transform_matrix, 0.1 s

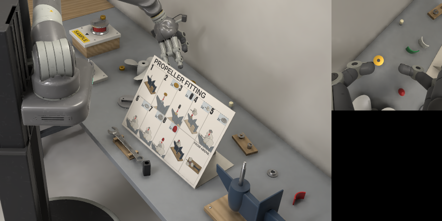R 506 429 163, 56 -20 -80, -32 -95 1, 47, tips 0 -36 158, 30 123 158, 0 34 160, -30 123 158. Base. Camera 318 -1370 1308, 6 78 -62, 100 -3 5
matrix: 0.762 -0.317 0.564 0.506 -0.250 -0.948 -0.195 0.429 0.597 0.008 -0.802 0.163; gripper: 0.047; thumb: 0.000 -0.036 0.158; index: 0.030 0.123 0.158; middle: 0.000 0.034 0.160; ring: -0.030 0.123 0.158
base: 0.000 0.000 0.000

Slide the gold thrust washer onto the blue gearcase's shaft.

matrix: 0.781 -0.275 0.561 0.497 -0.223 -0.962 -0.160 0.451 0.584 -0.001 -0.812 0.122; gripper: 0.048; thumb: 0.000 -0.037 0.158; index: 0.030 0.125 0.157; ring: -0.030 0.125 0.157
